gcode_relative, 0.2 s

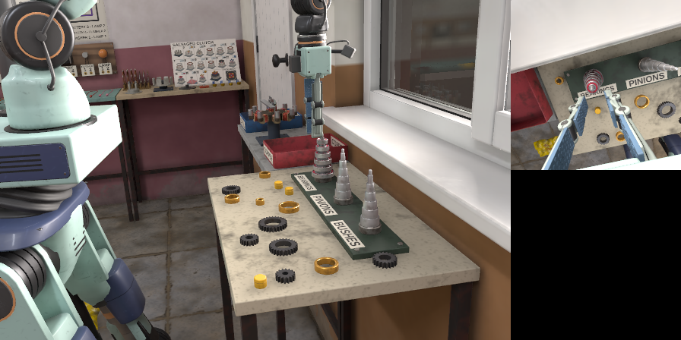R 514 287 949, 0 0 -100, 16 -99 0, 35. Base. Camera 386 -831 1206, -1 95 -30, 100 -1 -6

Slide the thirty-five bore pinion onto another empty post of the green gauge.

G91 G1 X-27.7 Y-22.7 Z-6.0
